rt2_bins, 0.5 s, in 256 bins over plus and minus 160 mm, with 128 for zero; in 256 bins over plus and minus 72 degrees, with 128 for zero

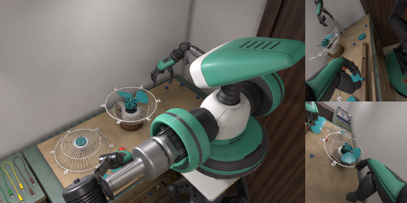R 529 -207 233, 0 1 -100, 50 87 1, 78, tips 15 0 124, 23 93 125, 6 93 125, -10 40 65, -22 39 59. L 264 228 87, 0 0 -100, -48 88 0, 20, tips 15 -29 124, 23 -64 125, 7 -65 125, -10 -40 66, -22 -39 60. Base. Camera -349 637 1159, 56 -49 -67, -64 -77 4

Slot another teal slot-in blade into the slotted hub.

0 128 128 128 128 128 128 47 128 128 128 128 128 128 128 128 128 128 128 128 128 128 128 129 128 120 128 128 127 243 128 123 127 128 131 127 128 132 127 128 128 126 128 128 127 128 128 128
